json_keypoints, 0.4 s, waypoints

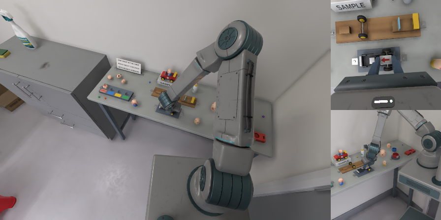R 491 153 44, 42 -11 -90, -26 -97 0, 33. Base. Camera -7 156 788, 54 4 -84, 8 -100 0
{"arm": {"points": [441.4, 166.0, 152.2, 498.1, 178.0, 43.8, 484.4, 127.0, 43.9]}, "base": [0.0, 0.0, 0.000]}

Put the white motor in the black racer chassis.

{"arm": {"points": [442.2, 165.6, 151.1, 499.8, 185.1, 42.3, 482.3, 119.6, 42.4]}, "base": [0.1, 0.0, 0.000]}
